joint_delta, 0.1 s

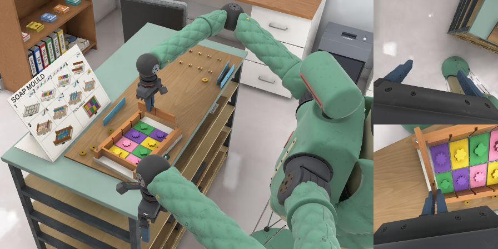R joints 104 37 -97 107 -77 88 82, 720 -76 129, -4 1 -100, 22 98 0, 7. L joints 24 116 -8 128 119 -88 31, 466 510 263, 0 0 -100, 0 -100 0, 110. Torso joints 516. Base. Camera 202 1159 1289, 20 -70 -68, -95 -32 5

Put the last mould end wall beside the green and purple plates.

R489500496503489489507493
